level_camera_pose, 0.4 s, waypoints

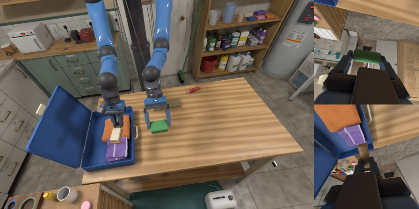R -239 580 389, -1 94 -34, 100 0 -2, 21. L -38 537 347, 9 69 -72, 99 0 12, 81. Base. Camera 837, -6 75 65, 100 8 0
R440645347499594466600500498021 L490634337509569428599500512081 B500500500

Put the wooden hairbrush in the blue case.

R440645348499594465600500498015 L491634337509569428599500513076 B497409500
